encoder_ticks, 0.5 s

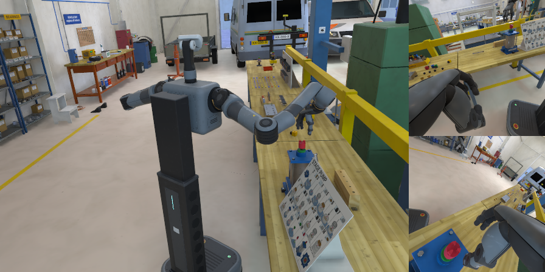R joints -38 67 53 112 115 -93 -54, 328 -501 350, -5 4 -100, 56 83 0, 68, tips 17 5 124, 27 89 125, 6 89 125, -13 40 66. L joints -33 68 33 119 118 -84 -33, 331 380 284, -33 -28 -90, -64 77 0, 10, tips 18 -28 108, 26 -65 109, 6 -44 74, -13 -40 67. Torso joints 804. Base. Camera -1047 -1081 933, 68 63 -38, 66 -75 -7
1621,2814,2648,3319,3359,995,1434,68,17,5,124,27,89,125,6,89,125,-13,40,66,1676,2822,2425,3403,3388,1091,1671,10,18,-28,108,26,-65,109,6,-44,74,-13,-40,67,804,0,0,2048

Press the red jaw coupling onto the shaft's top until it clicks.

1614,2867,2595,3394,3456,1042,1647,96,17,-13,122,29,106,123,6,107,125,-13,40,66,1675,2822,2426,3403,3388,1091,1670,10,18,-28,108,26,-65,109,6,-44,74,-13,-40,66,804,0,0,2048
